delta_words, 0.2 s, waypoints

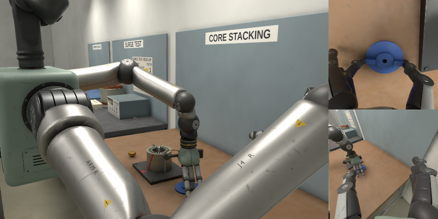R 286 198 602, 13 33 94, 99 4 -15, 126, tips 0 -75 145, 23 74 147, 0 74 147, -23 74 147. L 85 478 922, 0 100 0, -15 0 99, 82, tips 0 54 145, 23 -99 131, 0 -45 146, -23 -99 132. Base. Camera 499, 0 21 98, 100 1 0

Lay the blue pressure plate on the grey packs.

R away 1 tipaway 0 L up 10 tipaway 0 close 15t500466496i500506505m500548486r500506505 B500500499
